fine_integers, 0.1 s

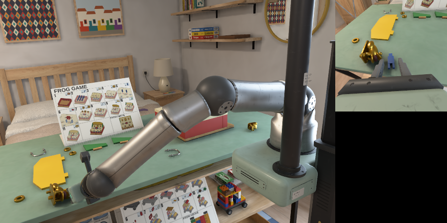R 280 693 24, 83 18 -53, 22 -98 1, 40. Base. Camera -511 751 502, 86 -42 -29, -46 -88 -7
27963,69334,2420,-26475,-2999,-14618,4011,0,0,0

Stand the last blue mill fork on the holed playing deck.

29091,69695,1672,-26427,-3092,-14617,4014,1,1,1
